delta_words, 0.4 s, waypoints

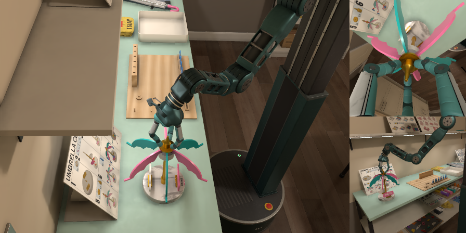R 41 904 740, 1 98 -20, 96 5 27, 33, tips 0 -25 152, 21 12 152, -21 12 152. Base. Camera 1183, 5 72 69, 100 -7 0

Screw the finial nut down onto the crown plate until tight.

R left 1 tipnear 1 ccw 16 open 1t500500500i500500499m499500500
